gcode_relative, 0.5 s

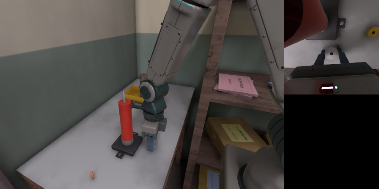R 406 -49 15, 1 -1 -100, 15 -99 1, 42. Camera 255 323 424, 41 -79 -46, -89 -45 -1

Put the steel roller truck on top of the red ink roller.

G91 G1 X3.7 Y1.4 Z82.1 A0.0 B0.1 C1.8 S29.2
